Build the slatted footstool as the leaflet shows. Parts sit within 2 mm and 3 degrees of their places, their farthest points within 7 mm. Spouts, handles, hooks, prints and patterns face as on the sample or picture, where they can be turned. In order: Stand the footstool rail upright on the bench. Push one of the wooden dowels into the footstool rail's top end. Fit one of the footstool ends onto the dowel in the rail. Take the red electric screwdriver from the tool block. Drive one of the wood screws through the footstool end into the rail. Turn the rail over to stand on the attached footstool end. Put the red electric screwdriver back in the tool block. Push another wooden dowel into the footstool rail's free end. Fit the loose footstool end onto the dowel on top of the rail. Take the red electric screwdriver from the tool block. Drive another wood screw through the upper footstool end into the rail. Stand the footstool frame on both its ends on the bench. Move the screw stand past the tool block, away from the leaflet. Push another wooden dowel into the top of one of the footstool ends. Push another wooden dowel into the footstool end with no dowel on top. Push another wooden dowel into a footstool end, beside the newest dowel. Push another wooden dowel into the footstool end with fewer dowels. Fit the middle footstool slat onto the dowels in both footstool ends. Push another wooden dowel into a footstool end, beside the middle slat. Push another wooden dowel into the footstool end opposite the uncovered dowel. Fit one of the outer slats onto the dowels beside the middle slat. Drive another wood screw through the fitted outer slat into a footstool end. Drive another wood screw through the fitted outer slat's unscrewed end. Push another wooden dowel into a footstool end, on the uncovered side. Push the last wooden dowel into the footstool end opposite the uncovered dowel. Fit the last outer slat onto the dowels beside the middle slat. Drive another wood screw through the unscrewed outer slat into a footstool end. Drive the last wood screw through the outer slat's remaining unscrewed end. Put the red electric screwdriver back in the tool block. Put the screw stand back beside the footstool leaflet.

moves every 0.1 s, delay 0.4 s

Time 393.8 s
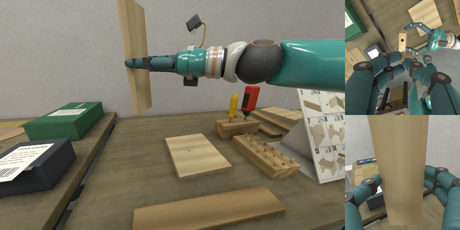C522 R483497328405499531531500595062t500459645i512539646m488539646e603500270 L481443329495600504595506468000t500508645i512491646m488497645e445416271 E500522

hold
R500509500 L500511500
R499520500 L500525501
R499531500 L499539502
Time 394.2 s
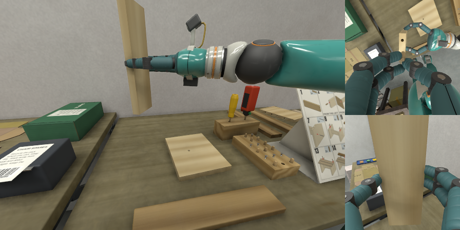C522 R483497328405499531531500595062t500459645i512539646m488539646e602500270 L481443329495600504595506468000t500508645i512491646m488497645e444416271 E500522

R498536500 L498545502
R498540500 L498549502
R499540500 L499549501
R499540500 L499550502
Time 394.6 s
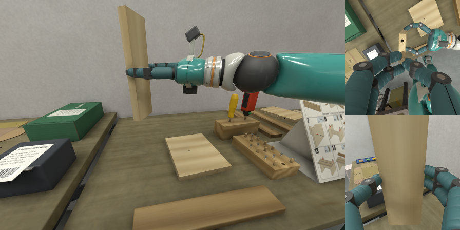C522 R483503328405499531531500595062t500459645i512539646m488539646e601504268 L481450329495600504595506468000t500508645i512491646m488497645e441418272 E500522

R499540500e484526485 L498548502499500499500e488516507
R498540500 L498540501
R498539500 L499530501
R499532500 L500516500
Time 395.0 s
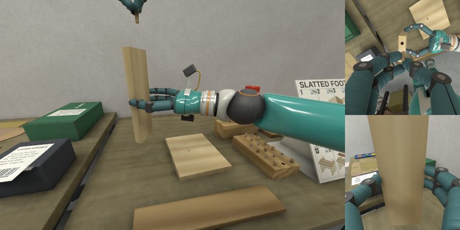C522 R482521328405499531531500595062t500459645i512539646m488539646e596519261 L480472330495600504595506468000t500508645i512491646m488497645e431424276 E500522

R500524500 L500505500
R500513500
R500505500500500499500
hold
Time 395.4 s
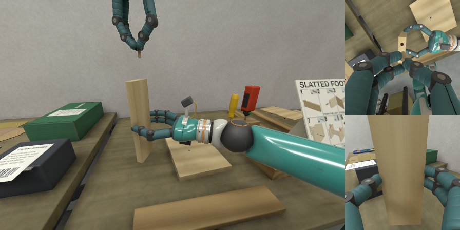C522 R482536328405499531531500595062t500459645i512539646m488539646e588530255 L480486330496600504595505468000t500508645i512491646m488497645e427431278 E500522

hold
R500501500
R500503500
R500505500
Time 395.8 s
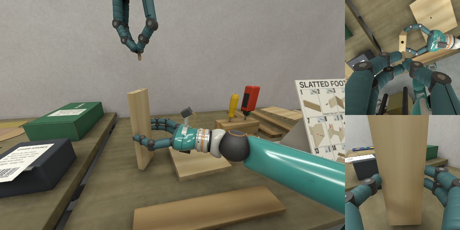C522 R482543328405500531531500595062t500459645i512539646m488539646e584534252 L480488330496600504595505468000t500508645i512491646m488497645e427431279 E500522

R500505500501500501500
R500503500
R500501500500500500500
hold
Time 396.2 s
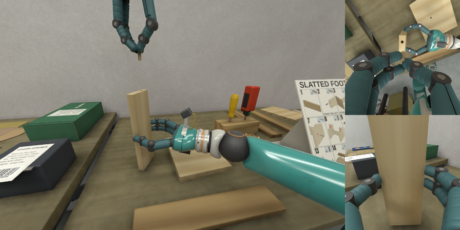C522 R482543328405500531531500595062t500459645i512539646m488539646e584534252 L480488330496600503595505468000t500508645i512491646m488497645e427431279 E500522

hold
R500500500
R500502500
R500503500
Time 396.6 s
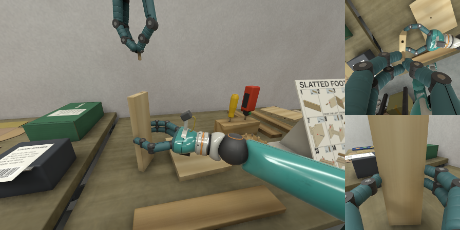C522 R481545329405499531531500595062t500459645i512539646m488539646e583535251 L480488330496600504595505468000t500508645i512491646m488497645e427431279 E500522

R500503500
R500503500
R500503499
hold
hold
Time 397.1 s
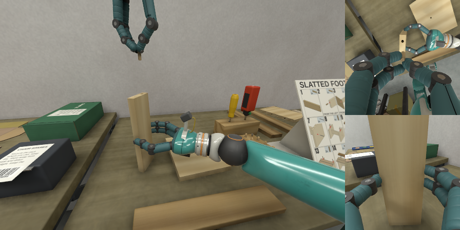C522 R481546329405499531531500595062t500459645i512539646m488539646e583535251 L480488330496600504595505468000t500508645i512491646m488497645e427431279 E500522

hold
L500512500500499500500
L500524499
L499529500
R499503499 L499526500501499500500
